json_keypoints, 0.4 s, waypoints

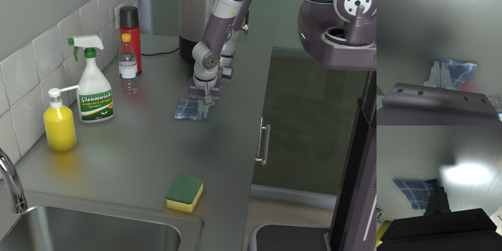R 409 9 22, 17 25 -95, -99 4 -17, 3. L 430 85 17, 3 -25 -97, 100 -1 4, 4. Camera 373 1332 709, 7 -86 -51, -100 -9 1
{"right": {"points": [388.1, -21.2, 136.2, 420.1, 8.2, 23.8, 397.0, 9.1, 19.9]}, "left": {"points": [425.9, 115.1, 133.0, 441.8, 85.4, 17.2, 417.9, 85.6, 16.3]}}

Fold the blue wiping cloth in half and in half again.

{"right": {"points": [385.3, -19.9, 162.3, 418.3, 9.4, 50.0, 392.9, 10.4, 45.7]}, "left": {"points": [422.4, 115.1, 157.0, 438.7, 85.7, 41.1, 413.1, 85.9, 40.3]}}
